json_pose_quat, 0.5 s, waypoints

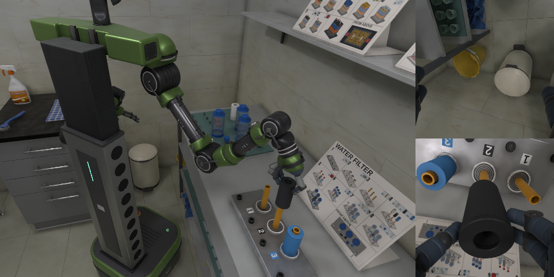R 15 -800 266, 17 -9 -98, 46 89 0, 45, tips 0 -31 145, 12 32 146, -12 31 146. L 300 255 37, 41 -17 -90, -51 78 -37, 126, tips 0 75 145, 12 -74 147, -12 -74 147. Base. Camera -690 -847 883, 74 38 -56, 48 -88 4
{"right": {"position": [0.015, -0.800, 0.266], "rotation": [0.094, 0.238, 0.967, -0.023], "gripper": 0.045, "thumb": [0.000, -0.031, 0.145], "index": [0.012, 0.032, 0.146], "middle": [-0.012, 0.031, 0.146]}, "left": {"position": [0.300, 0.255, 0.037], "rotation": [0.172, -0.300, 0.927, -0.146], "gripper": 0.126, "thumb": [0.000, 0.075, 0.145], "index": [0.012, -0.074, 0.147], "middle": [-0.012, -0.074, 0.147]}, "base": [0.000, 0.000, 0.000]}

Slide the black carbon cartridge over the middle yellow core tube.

{"right": {"position": [0.015, -0.799, 0.254], "rotation": [0.095, 0.238, 0.966, -0.016], "gripper": 0.030, "thumb": [0.000, -0.016, 0.141], "index": [0.012, 0.018, 0.143], "middle": [-0.012, 0.018, 0.144]}}
